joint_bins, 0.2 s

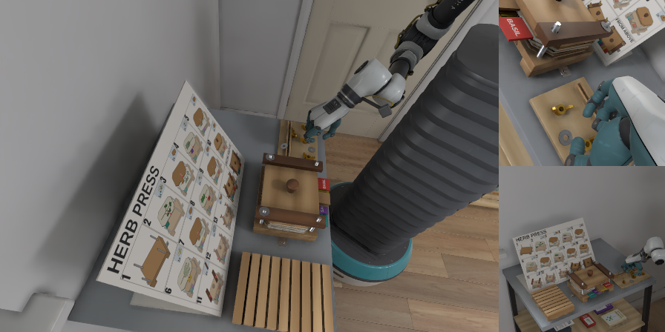R joints -27 14 119 -10 -62 40, 302 -326 60, 0 0 -100, 89 -46 0, 16, tips 17 25 106, 17 69 108, 6 43 74, -10 41 66, -21 39 60. Torso joints 460. Base. Camera 855 -189 608, -49 -33 -80, -64 76 8

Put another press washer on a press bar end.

128 128 128 128 128 128 43 128 128 128 128 128 128 128 128 128 128 128 128 128 128 128 128 145 140 116
